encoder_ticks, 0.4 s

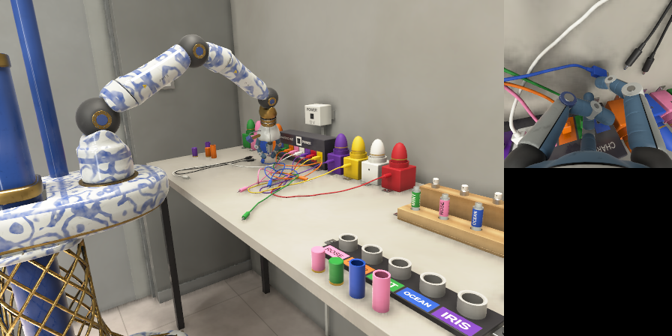R joints -2 55 5 72 19 44 -74, 671 124 26, 15 31 -94, 39 85 34, 28, tips 0 28 102, 17 11 146, -15 10 145. Torso joints 554. Base. Camera -63 -1060 360, 47 85 -26, 86 -50 -7
2026,2672,2102,2872,2266,2550,1211,28,0,28,102,17,11,146,-15,10,145,554,0,0,2048

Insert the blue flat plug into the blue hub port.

2025,2681,2101,2866,2266,2548,1211,37,0,28,102,22,10,149,-26,11,149,554,0,0,2048
